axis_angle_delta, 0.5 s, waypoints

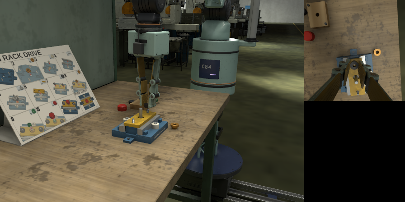R 963 -25 102, 0 0 -100, 25 97 0, 26. Base. Camera 1848 387 401, -87 -39 -30, -41 91 1

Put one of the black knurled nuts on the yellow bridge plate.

position: 0.0 0.0 -0.9; gripper: 1.6
base: 0.0 0.0 0.0
